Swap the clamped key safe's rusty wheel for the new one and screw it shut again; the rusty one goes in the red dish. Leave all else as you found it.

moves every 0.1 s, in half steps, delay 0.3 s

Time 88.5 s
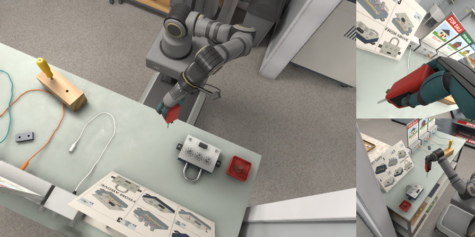C567 R518688333500600499415499447037t509516607i518565607m503565608e574682407

R535500487
hold
R500498498
hold
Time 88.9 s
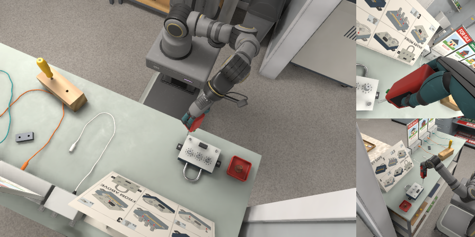C567 R532689328500600499418499442037t509516607i518565607m503565608e575683408

hold
R498510498
R499524496
R501532496
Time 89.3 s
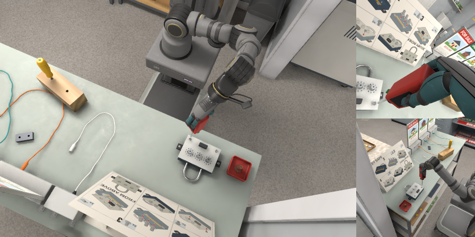C567 R535689327500600500419500442037t509516607i518565607m503565608e575683408

R498528498
R498522500
R496518499
R498514502
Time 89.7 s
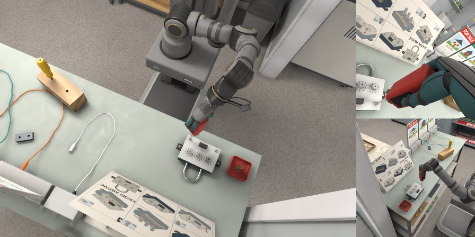C567 R535694326500600500419500442037t509516607i518565607m503565608e576686409

R498514500
hold
hold
hold
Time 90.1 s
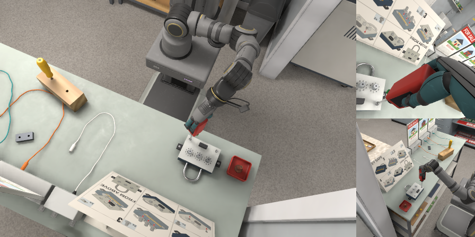C567 R535695326500600499419499442037t509516607i518564607m503565607e576686409

hold
hold
hold
R498514498
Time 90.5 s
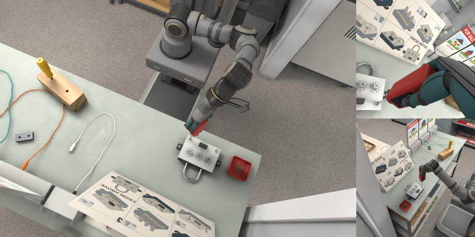C567 R535695326500600499419499442037t509516607i518564607m503565607e576686409

hold
R498514500
R498514500
hold
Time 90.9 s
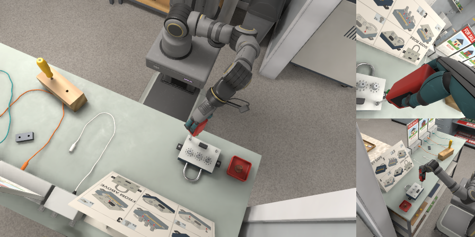C567 R535695326500600499419499442036t509516607i518564607m503565607e576686409

R498514498
R498514498
hold
R498514498
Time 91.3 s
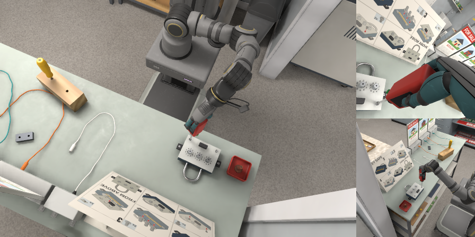C567 R535696326500600499419499442036t509516607i518564607m503565607e576686410

hold
R498514500
R498514500
hold
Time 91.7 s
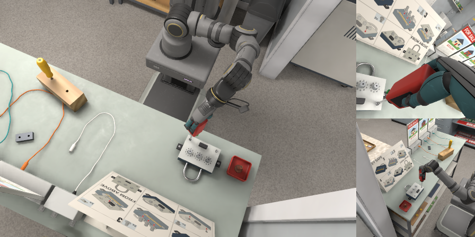C567 R535696326500600499419499442036t509516607i518564607m503565607e576686410

R498514498
hold
hold
hold
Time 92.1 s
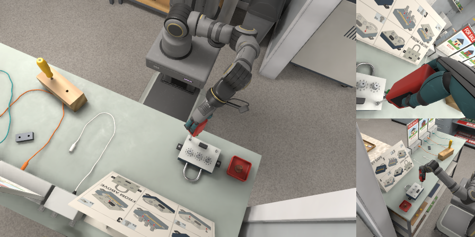C567 R535696326500600499419499442036t509516607i518564607m503565607e576687410

hold
hold
hold
hold
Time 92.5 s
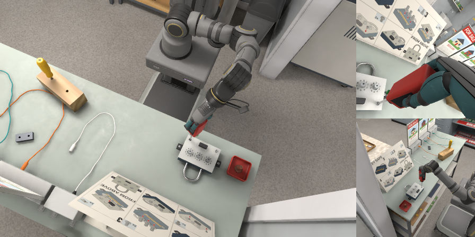C567 R535696326500600499419499442036t506516606i518564607m504566607e576687410

R498510502502502498500t517522497
hold
Rt519521498
R498506502504500499500
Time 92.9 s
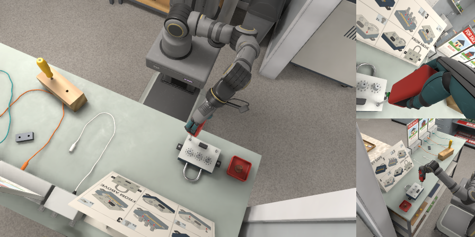C567 R535697326500600498420498440035t500518605i520563607m505568608e577687410

R498502502504496499500
R498500502504486499500t518521497
R498498502502478498500e501492506
R498496502502474498500
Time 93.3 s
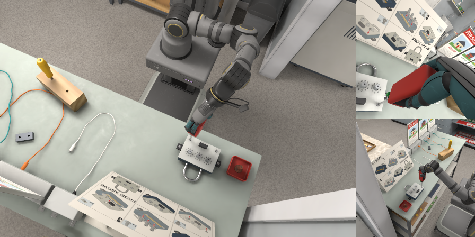C567 R535697326500600498421498438036t503518606i520564607m505568608e577687411

R498494502502474500500
R498490502500478500500
R498486502500480500500
R498484502500482498500
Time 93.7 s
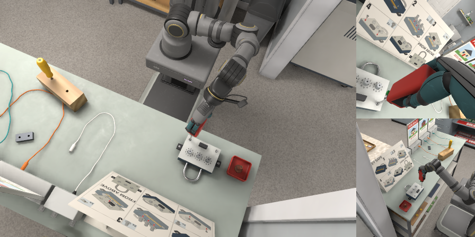C567 R535696326500600499431499428037t507516607i519564607m504567608e577685412

R498484502500482498500
R498482502498482500500t503524495
R500476502498482500500t500524495
R504468503500486498500t496525495
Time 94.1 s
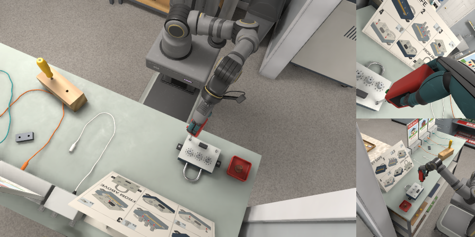C567 R535696326500600500441500419037t512516607i518564607m504565608e577683414

R510460500500492498500t496525494
R535464499500508500500e499502496
R562478496498526500500t500525495e505522493
R582494486500538500500e505534485
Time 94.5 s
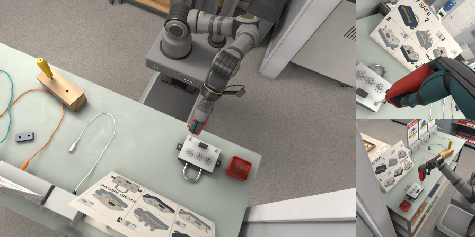C567 R536692327500600499450500414037t510516607i518564607m503565608e576679415

R586500477498542498500e497526473
R579502463500542498500
R570502455500540498500
R554502456500532500500
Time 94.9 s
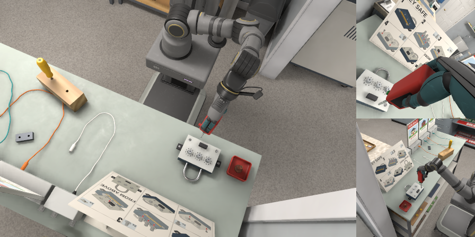C567 R547688325500600499437499422037t508516607i518564607m503565608e577681414

R535502466498524500500
R518500481
R505498493498506498500
hold
